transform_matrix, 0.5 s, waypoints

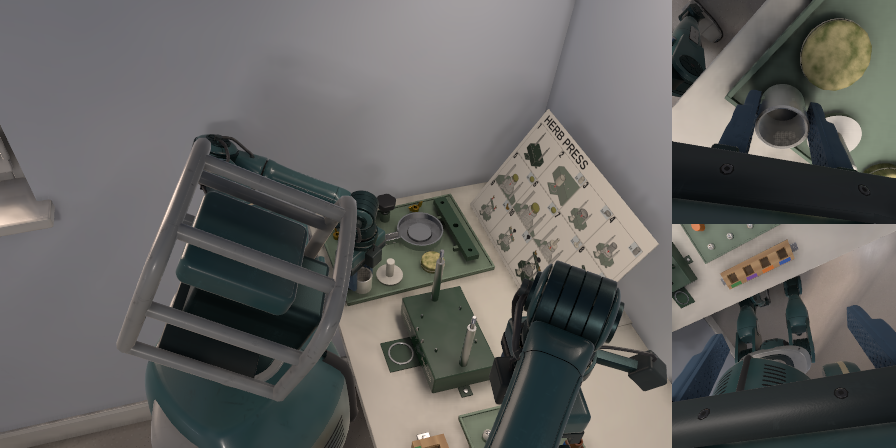R 327 -132 512, 0 0 -100, 0 -100 0, 110. L 215 455 38, 1 0 -100, 70 71 0, 42. Base. Camera 121 -436 1151, 3 69 -73, 100 -6 -1
right matrix: 1.000 0.000 0.000 0.327 0.000 -1.000 0.000 -0.132 0.000 0.000 -1.000 0.512; gripper: 0.110
left matrix: -0.714 0.700 0.008 0.215 0.700 0.714 -0.004 0.455 -0.008 0.003 -1.000 0.038; gripper: 0.042
base: 0.000 0.000 0.000

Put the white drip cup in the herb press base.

left matrix: -0.788 0.616 0.013 0.234 0.616 0.788 -0.003 0.426 -0.012 0.006 -1.000 0.114; gripper: 0.030
